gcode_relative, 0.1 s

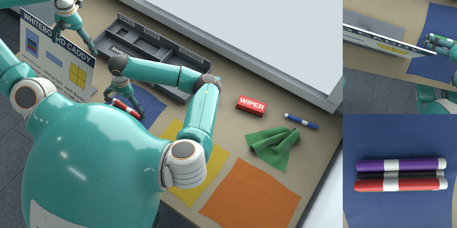R 334 112 61, 1 -1 -100, 19 98 -1, 126, tips 0 -87 138, 12 86 139, -12 86 139. L 339 283 311, -1 0 -100, 2 -100 0, 126, tips 0 75 146, 12 -74 147, -12 -74 147. Base. Camera -318 -353 1264, 49 20 -85, 42 -91 3

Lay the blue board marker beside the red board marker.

T1 G91 G1 X-4.1 Y-0.4 Z11.0
